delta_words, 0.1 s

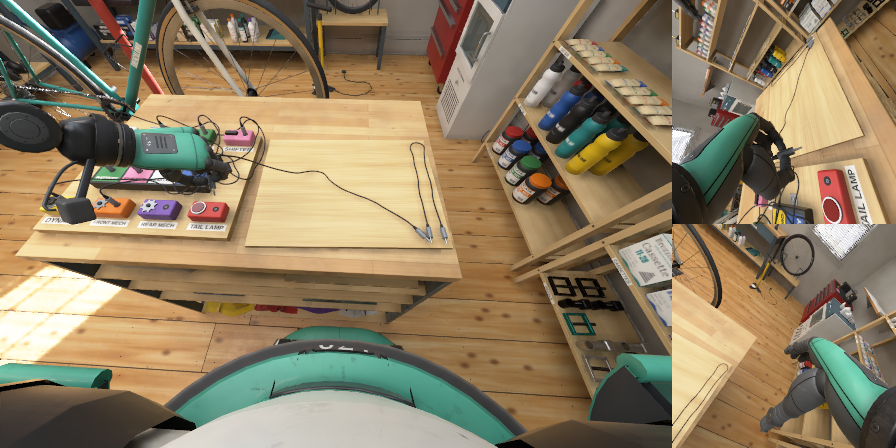R 327 43 434, 0 100 0, 5 0 100, 96, tips 15 -12 123, 21 106 124, 4 106 125, -13 107 122, -28 104 102. L -242 335 298, -1 95 32, -95 9 -30, 0, tips 18 -35 106, 19 -56 108, 7 -45 62, -10 -43 56, -22 -42 51. Base. Head 3 53. Camera 468, -1 86 51, 100 1 0

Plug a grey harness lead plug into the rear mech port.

R right 0 L left 53 up 10 away 4 tipaway 5 cw 2 tipleft 1 close 1t500493496i501506496m500500500r500500500l500500500 B500500500
